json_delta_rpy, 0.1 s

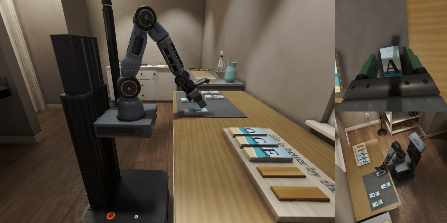R 454 109 873, 63 6 -78, 10 -99 0, 68. Base. Camera 298 -788 1183, -5 92 -38, 100 5 -1

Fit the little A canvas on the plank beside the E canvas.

{"arm": {"position": {"x": -0.7, "y": 1.8, "z": -0.6}, "rotation": {"roll": -0.3, "pitch": -0.3, "yaw": -0.1}}}
